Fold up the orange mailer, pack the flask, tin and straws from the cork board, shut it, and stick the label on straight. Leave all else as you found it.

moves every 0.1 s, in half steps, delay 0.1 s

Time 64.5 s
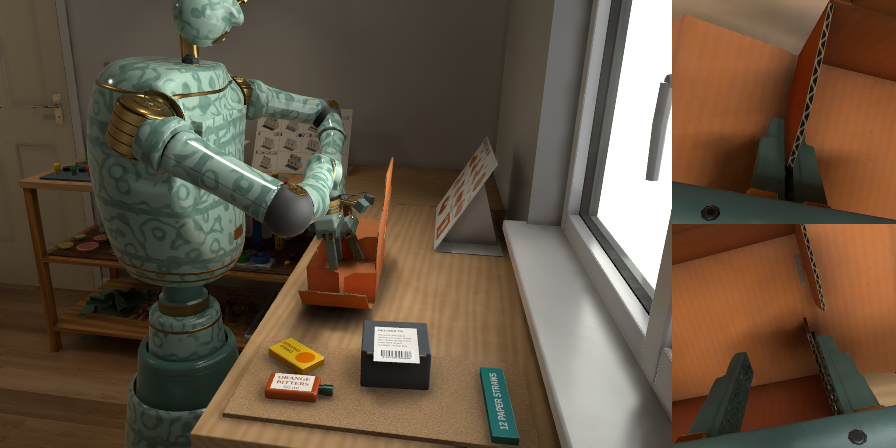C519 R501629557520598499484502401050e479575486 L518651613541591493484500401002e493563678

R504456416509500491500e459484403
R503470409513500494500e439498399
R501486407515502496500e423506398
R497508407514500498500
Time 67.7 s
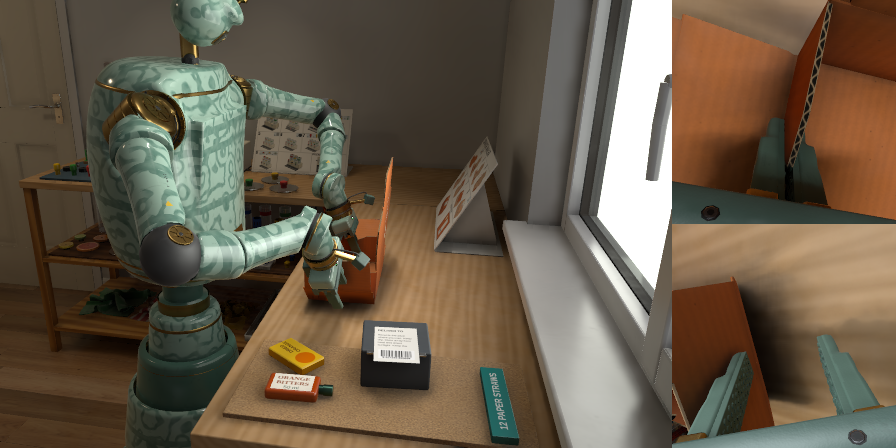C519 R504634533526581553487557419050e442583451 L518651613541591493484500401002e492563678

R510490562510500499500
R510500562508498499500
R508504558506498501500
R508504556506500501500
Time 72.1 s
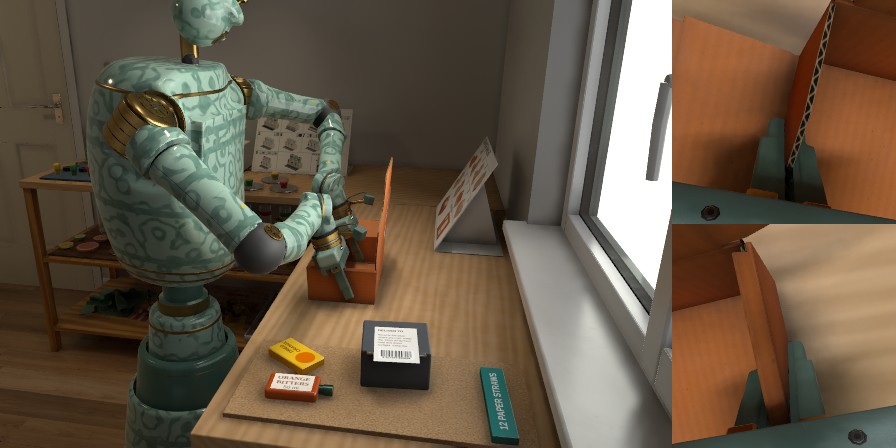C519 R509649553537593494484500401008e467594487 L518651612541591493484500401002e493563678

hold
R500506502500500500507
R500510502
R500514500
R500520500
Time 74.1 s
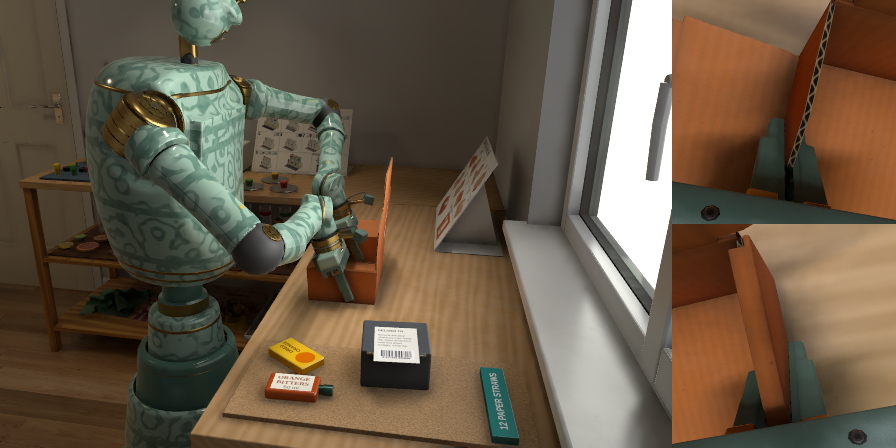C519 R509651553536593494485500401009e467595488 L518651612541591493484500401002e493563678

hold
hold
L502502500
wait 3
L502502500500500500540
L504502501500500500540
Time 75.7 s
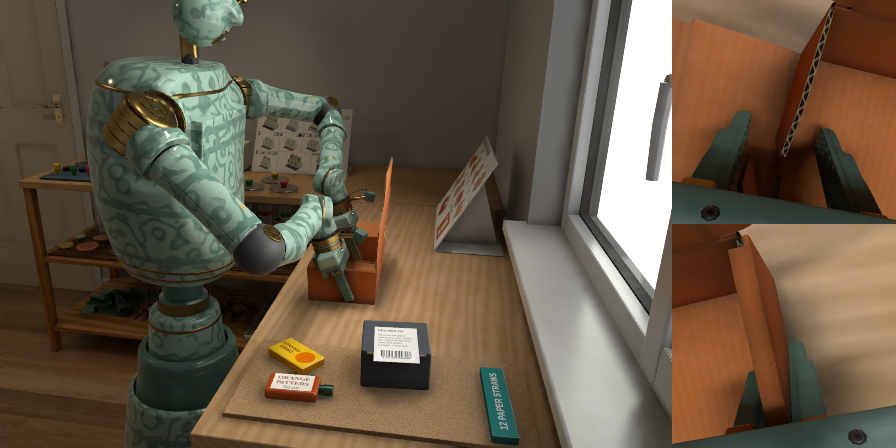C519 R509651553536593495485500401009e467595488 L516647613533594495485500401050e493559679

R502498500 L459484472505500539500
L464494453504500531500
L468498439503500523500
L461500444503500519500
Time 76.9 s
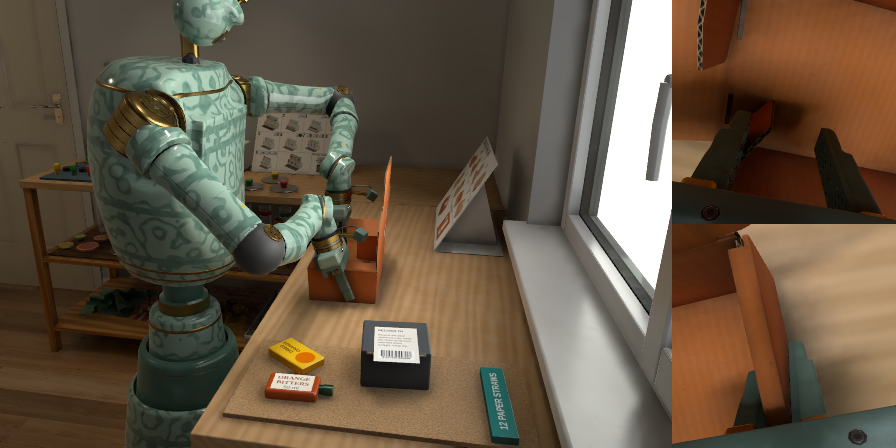C519 R509651553536593495485500401009e467595488 L507638603510600498484500401050e500551669

L527444552497500481500
L524446560494500485500
L525452566491498491500
L526458572489498494500
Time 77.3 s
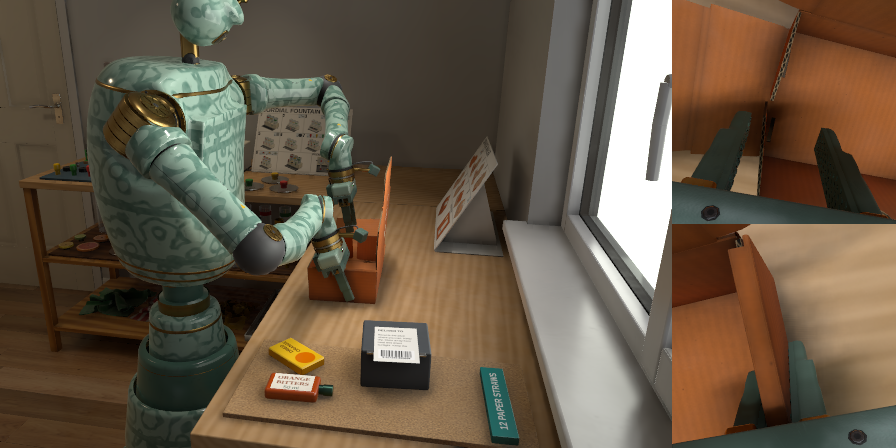C519 R509651553536593495485500401009e467595488 L514625618521597493485496401050e489546686

L524470574486500498500
L523490578486500500500
L521508582486500502500
L519522581485500504500
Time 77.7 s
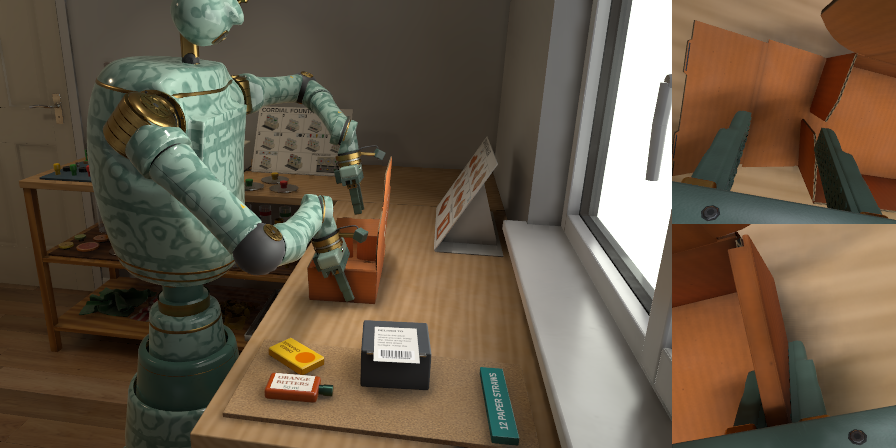C519 R509651553536593495485500401009e467595488 L519624635520596482485485402050e470547700

L519528581485500504500
L519530579485502504500
L517530579487502504500
L517530579487500504500
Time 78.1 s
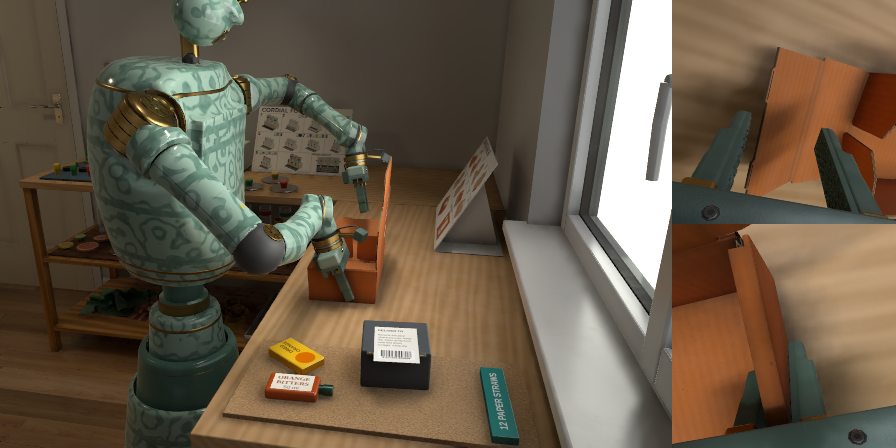C519 R509651553536593495485500401009e467595488 L523631653516595472485474405050e460549705

L516526571488500502500
L510516544
hold
L500500500500500500500
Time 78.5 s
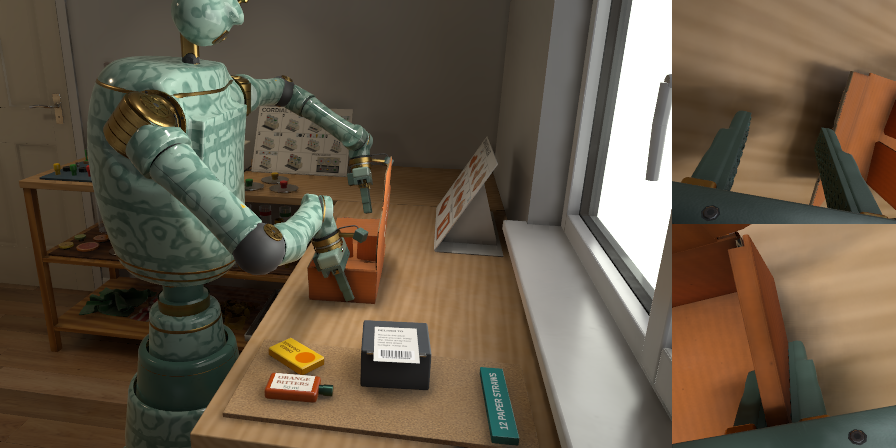C519 R509651553536593495485500401009e467595488 L525634660515593467486469406050e458549706

hold
hold
L498534488498502502500
L497566475494502501500
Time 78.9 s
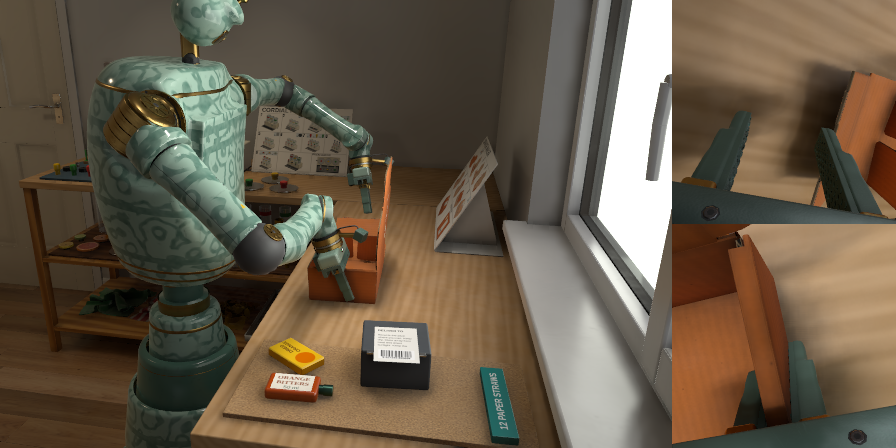C519 R509651553536593495485500401009e467595488 L524639659514593465485467407050e459550705

L497560465494500501500
L495534461496500501500e528504488
L492510454e524500489
L491492448496500499500e517496492
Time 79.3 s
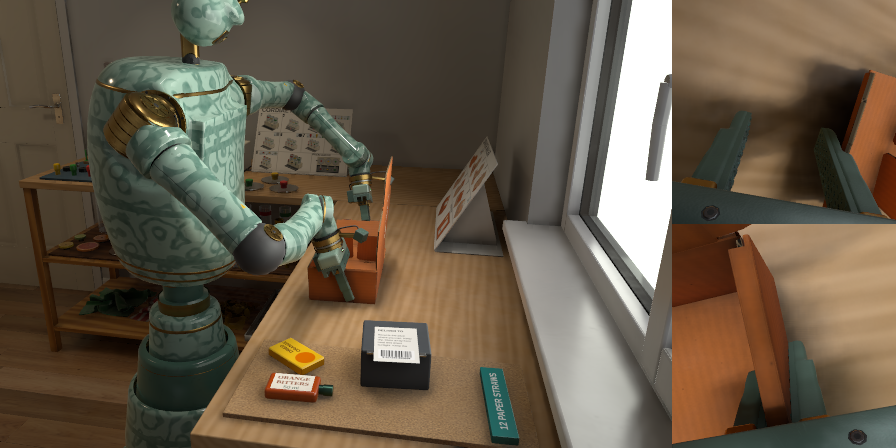C519 R509651553536593495485500401009e467595488 L524645651513592463485465408050e466552702

L489480446483500504500e506498497
R500500500 L492468444471502508500
L490460442471502506500
L492460444479502503500
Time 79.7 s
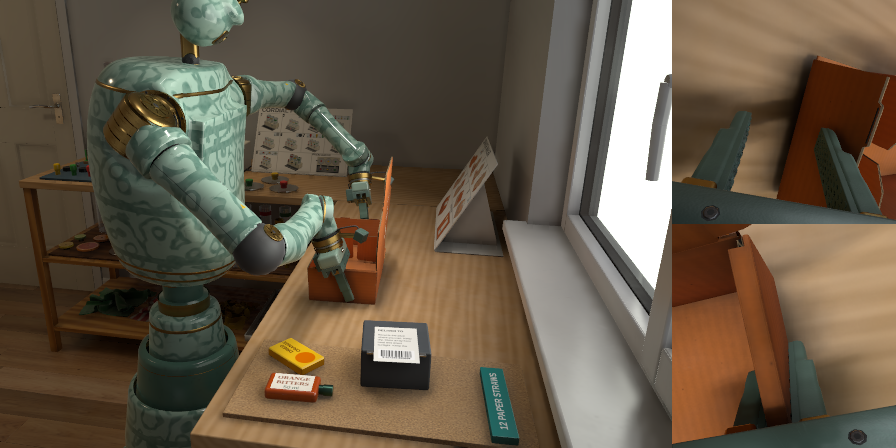C519 R509651553535593494485500401009e467595488 L521638638510584447487448416050e467552702

L490464440483502504500
L490472438488500502500
L489484436490500503500
L489494434492502503500
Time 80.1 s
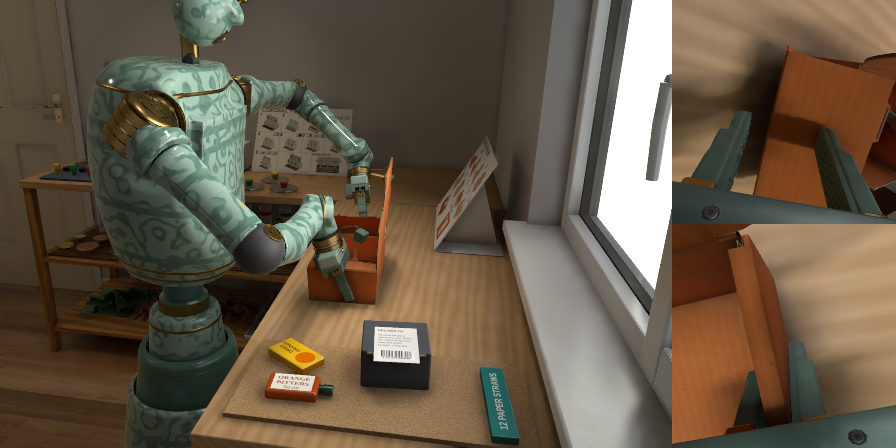C519 R509651553536593494485500401009e467595488 L519633625507579439488440421050e469552701

L490502438494502501500
L490502440494500501500
L490502444494500501500e533500478
L493500453496500501500
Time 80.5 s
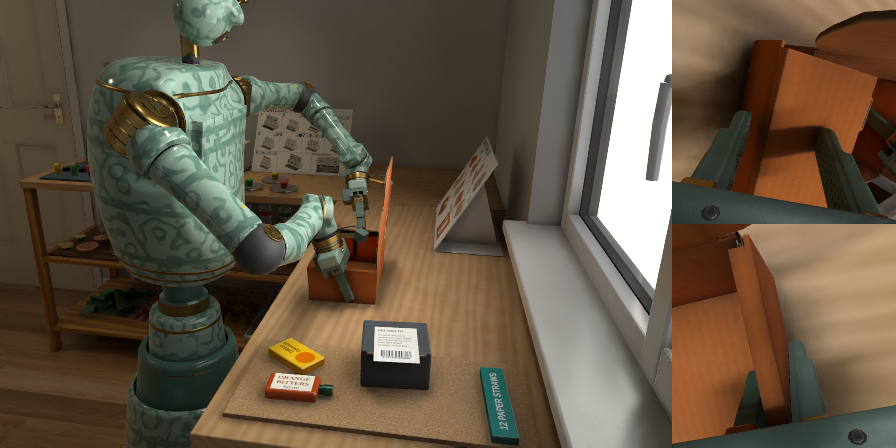C519 R509651553536593495485500401009e467595488 L517634612506576436488436424050e476553697

L496500471
hold
L498500500
hold
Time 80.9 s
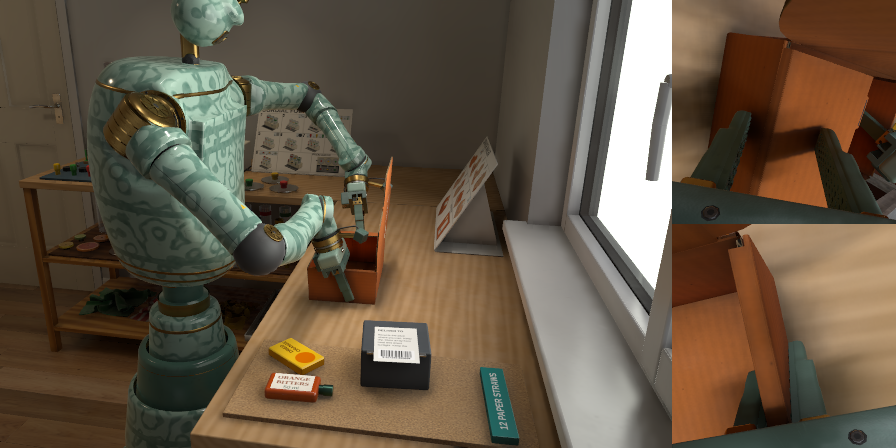C519 R509651553536593495485500401009e467595488 L517633610506576435488436424050e478552695

L500504500502500500500
L500518498515498494500
L503534496530496488500e531490478
L505538495539494483500e536502471
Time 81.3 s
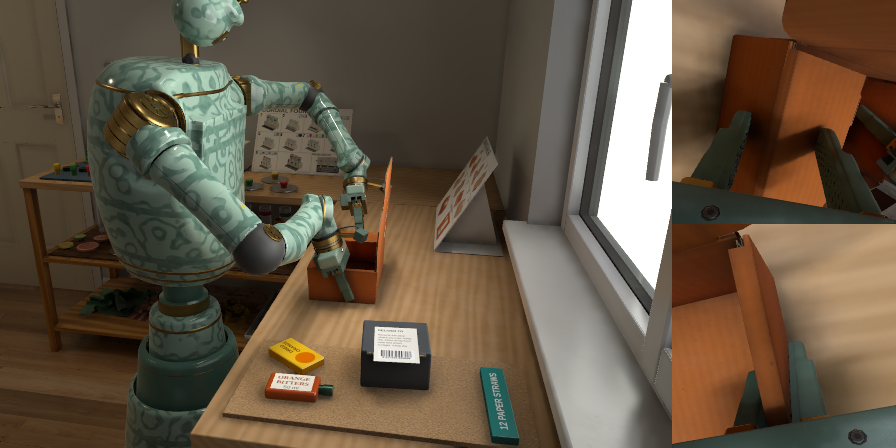C519 R509651553536593495485500401009e467595488 L517637609511582444487445417050e481551692

L505538497545492478500e537518465
L508536499548492474500e543526455
L512536504550494473500
L511534512548496476500
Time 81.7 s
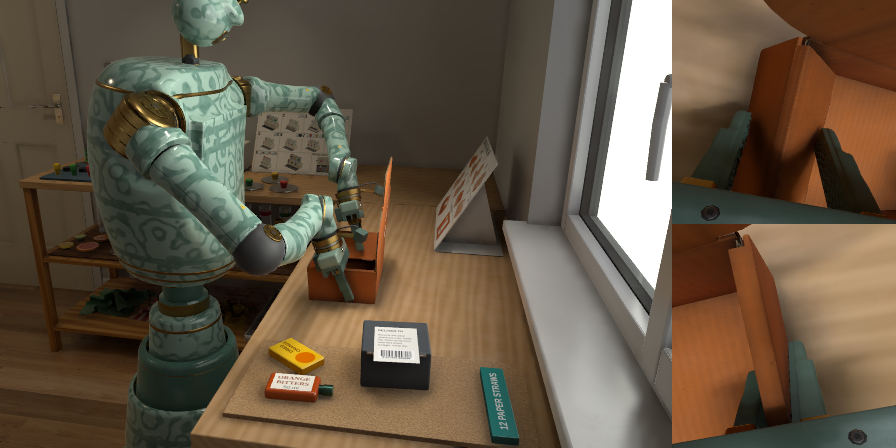C519 R509651553535593495485500401009e467595488 L519646609531593480484484403050e491556683

L507528519543498482500
L503522521532498490500
L502510512517500496500
hold
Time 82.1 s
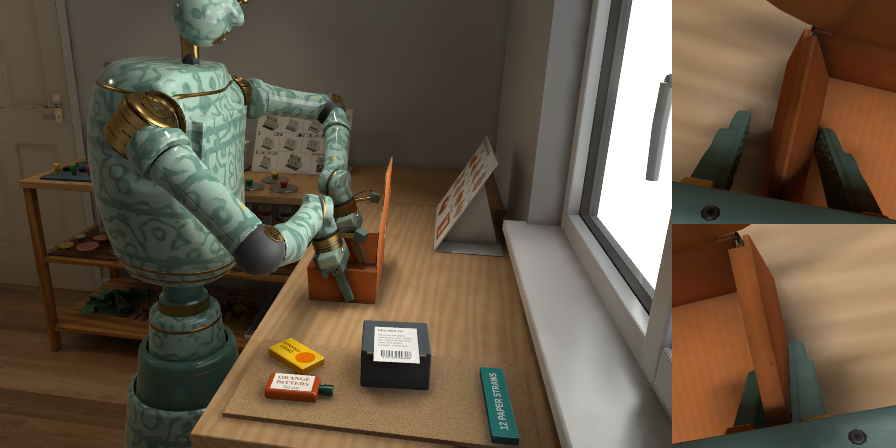C519 R509651553535593495485500401009e467595488 L520649611538593497484503401050e496559675

hold
hold
L499502504500498500460
L499504504500498500460
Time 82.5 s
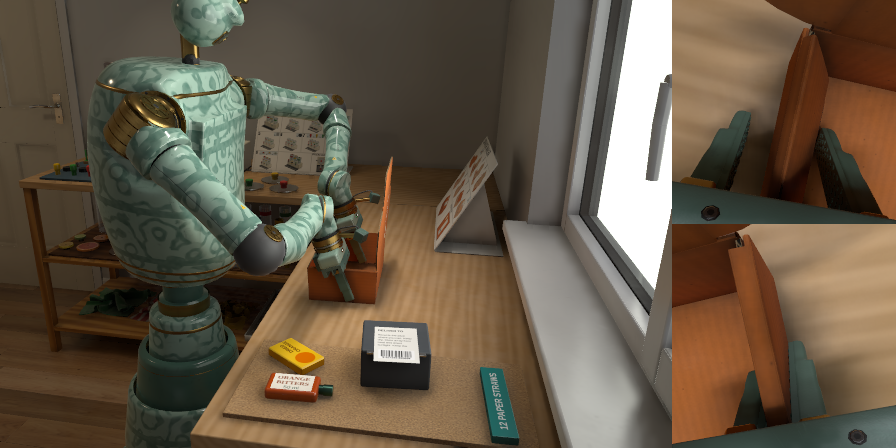C519 R509651553536593495485500401009e467595488 L520649611538593497484503401044e496559674

L501504504502500500460
L501502504502500500482
hold
hold
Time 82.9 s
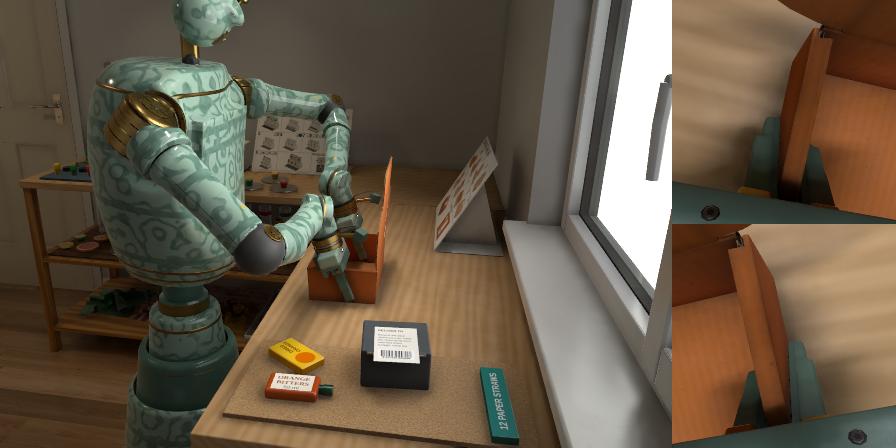C519 R509651553536593494485500401009e467595488 L520650612537593495484501401008e496559675

L500502502
hold
hold
L500502502500498500500
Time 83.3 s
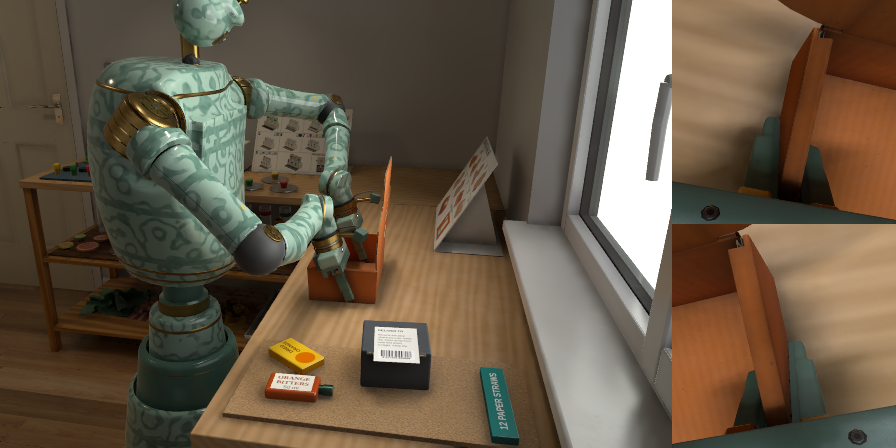C519 R509651553536593495485500401009e467595487 L520650612537593495484501401008e496559676

L500502500492498501500
L500502500484498502500
L500502500475498503500
hold
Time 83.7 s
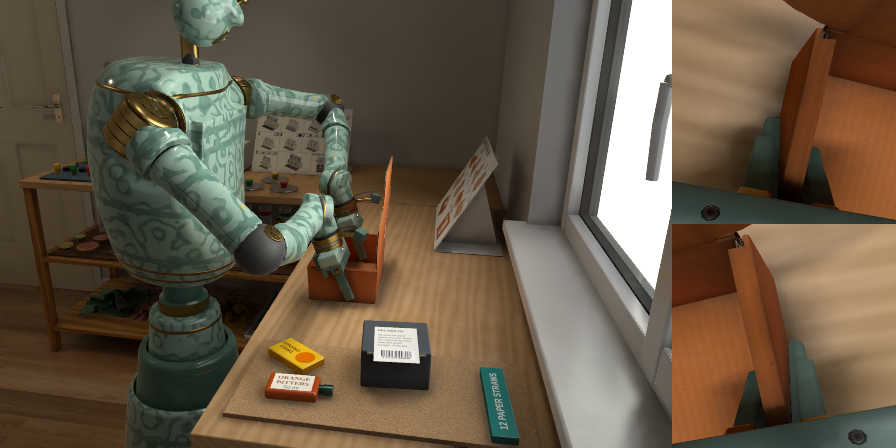C519 R509650553535593494485499401009e467595488 L520650612536593491485497401009e494560677

L500500500490502501500
L500500500498502500500
L500500500502500498500e505496495
L500500500502500498500
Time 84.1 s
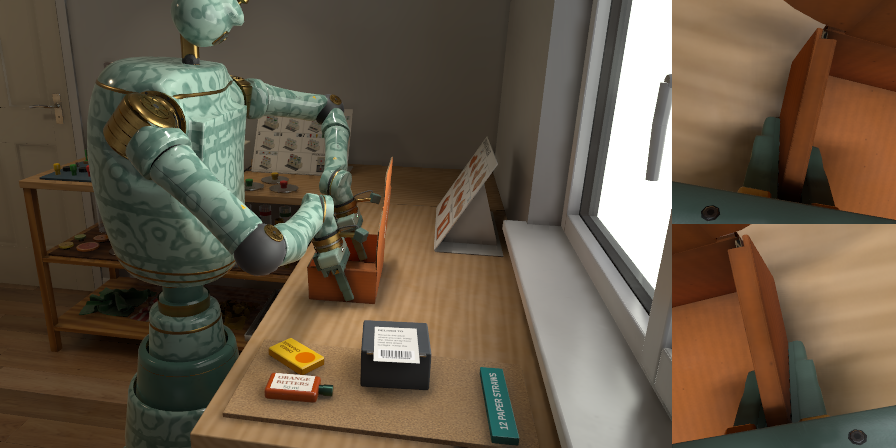C519 R509651553536593495485500401009e467595488 L520650612537593494485500401008e495559676

hold
hold
L500506500500500500507
L500512500
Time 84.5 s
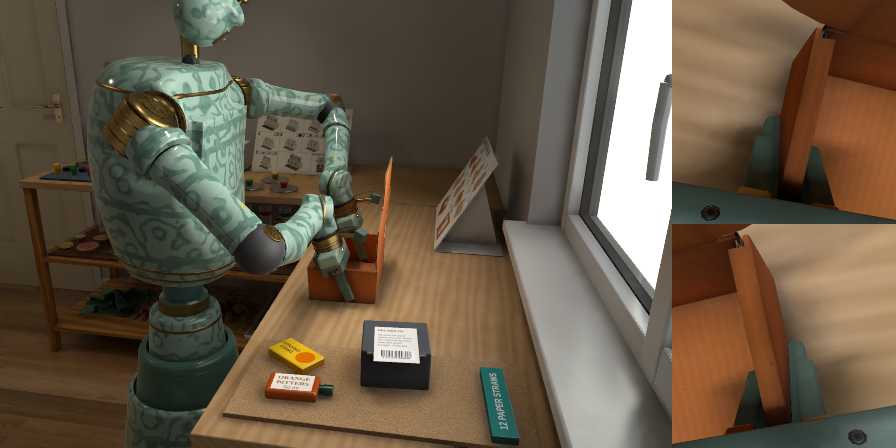C519 R509651553535593495485500401009e467595488 L520650612536593494484500401009e495559676

L500516500
L500522502
L500526502500498500507
L500530502
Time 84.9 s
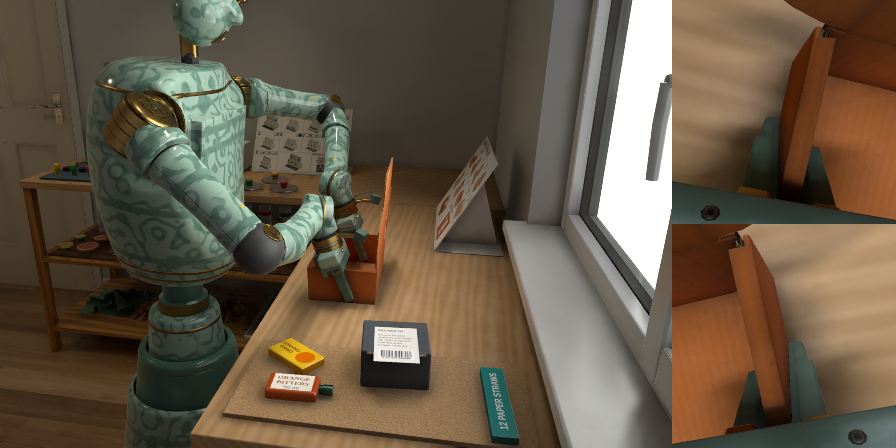C519 R509651553535594495484500401009e467595488 L520651612537593494484500401009e495560676

hold
hold
L500526502498500498507
hold
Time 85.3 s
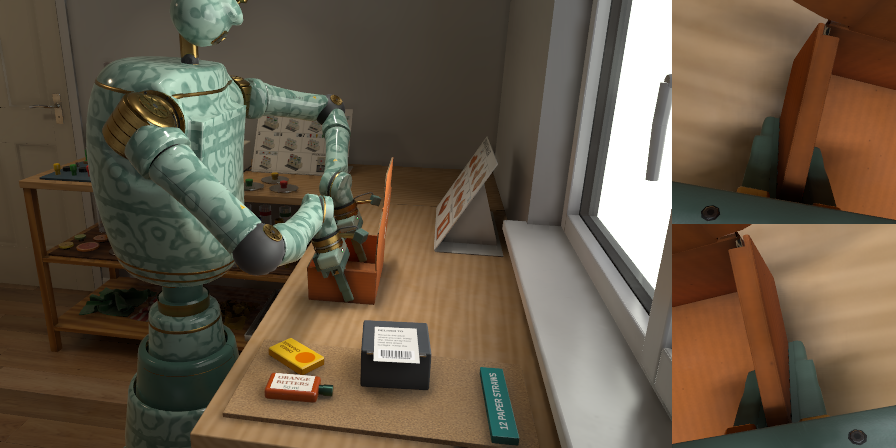C519 R509651553535594495484500401009e467595488 L520651612536593494484500401010e495560675

hold
L502518502
L502512500
L502506500
